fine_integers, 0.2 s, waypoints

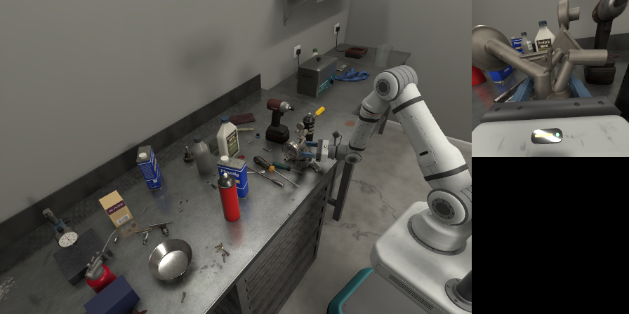R 636 27 86, 82 57 -2, 57 -82 -4, 72. Base. Camera 17 782 853, 65 -41 -64, -60 -79 -10
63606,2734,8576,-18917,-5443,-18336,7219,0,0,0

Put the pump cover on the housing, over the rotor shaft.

63626,2730,8031,-18875,-5381,-18325,6346,0,0,0
